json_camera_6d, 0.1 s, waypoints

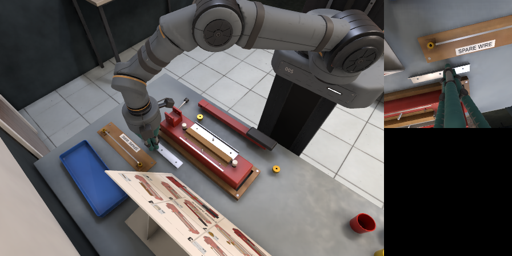R -133 60 768, 4 59 81, -97 -15 16, 6. Base. Camera 665, -3 -59 -80
{"arm": {"position": [-0.133, 0.060, 0.768], "rotation": [-0.219, 0.793, -0.568, -0.975, -0.152, 0.164], "gripper": 0.006}, "base": [0.000, 0.000, 0.000]}

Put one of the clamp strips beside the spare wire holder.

{"arm": {"position": [-0.133, 0.061, 0.768], "rotation": [-0.224, 0.790, -0.571, -0.974, -0.158, 0.164], "gripper": 0.000}, "base": [0.000, 0.001, 0.000]}
